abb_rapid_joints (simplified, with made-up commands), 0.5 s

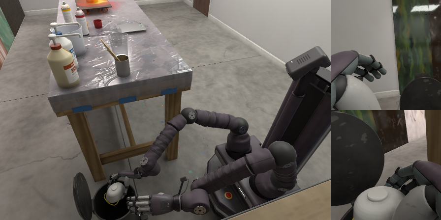R joints 7 61 27 68 53 -39 -24, 875 -106 417, 68 39 -62, 58 -80 12, 82, tips 15 -8 140, 21 87 141, 4 91 141, -12 88 136, -27 87 121. L joints -31 26 -27 107 -26 -32 45, 757 99 653, 56 -56 -61, -79 -15 -59, 114, tips 15 24 137, 21 -109 140, 4 -109 140, -12 -110 136, -28 -111 118. Torso joints 11. Camera 804 543 1550, -24 -71 -66, -95 32 0
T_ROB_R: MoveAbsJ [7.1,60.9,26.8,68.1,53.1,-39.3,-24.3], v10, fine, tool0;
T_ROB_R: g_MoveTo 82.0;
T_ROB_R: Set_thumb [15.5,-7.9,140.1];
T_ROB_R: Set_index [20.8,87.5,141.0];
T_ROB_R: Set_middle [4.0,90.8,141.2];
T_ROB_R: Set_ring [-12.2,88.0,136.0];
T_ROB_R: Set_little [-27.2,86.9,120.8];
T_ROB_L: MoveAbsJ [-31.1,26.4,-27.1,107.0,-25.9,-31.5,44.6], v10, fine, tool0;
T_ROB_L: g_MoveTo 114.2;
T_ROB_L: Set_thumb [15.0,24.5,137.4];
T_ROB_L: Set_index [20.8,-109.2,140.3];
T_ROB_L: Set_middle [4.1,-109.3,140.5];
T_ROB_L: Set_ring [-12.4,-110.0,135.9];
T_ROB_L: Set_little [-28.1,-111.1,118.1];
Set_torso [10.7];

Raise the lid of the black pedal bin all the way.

T_ROB_R: MoveAbsJ [6.6,64.2,26.2,65.5,50.5,-38.9,-22.4], v50, fine, tool0;
T_ROB_R: g_MoveTo 67.4;
T_ROB_R: Set_thumb [16.0,-2.5,140.9];
T_ROB_R: Set_index [21.4,83.1,140.9];
T_ROB_R: Set_middle [4.0,89.8,141.1];
T_ROB_R: Set_ring [-12.2,88.3,136.0];
T_ROB_R: Set_little [-27.2,86.7,120.8];
T_ROB_L: MoveAbsJ [-31.0,25.8,-27.0,107.3,-26.7,-31.2,45.0], v10, fine, tool0;
T_ROB_L: Set_thumb [15.0,24.4,137.4];
T_ROB_L: Set_index [21.1,-110.0,140.6];
T_ROB_L: Set_ring [-12.6,-110.0,135.9];
